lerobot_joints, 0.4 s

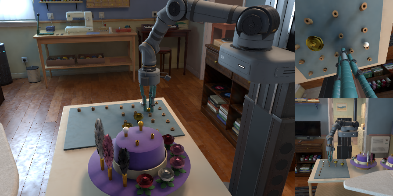R joints -58 111 77 70 -10 39 -92, 407 -224 799, 0 0 -100, 49 -87 0, 25. Torso joints 861. Camera 652 831 1336, -20 -89 -41, -98 22 0
{"j1.pos": -57.7, "j2.pos": 111.1, "j3.pos": 76.6, "j4.pos": 70.3, "j5.pos": -10.1, "j6.pos": 38.5, "j7.pos": -92.5, "grip.pos": 19, "t1.pos": 860.8}

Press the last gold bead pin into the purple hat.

{"j1.pos": -57.6, "j2.pos": 111.1, "j3.pos": 77.1, "j4.pos": 70.2, "j5.pos": -10.0, "j6.pos": 37.9, "j7.pos": -92.3, "grip.pos": 19, "t1.pos": 860.8}
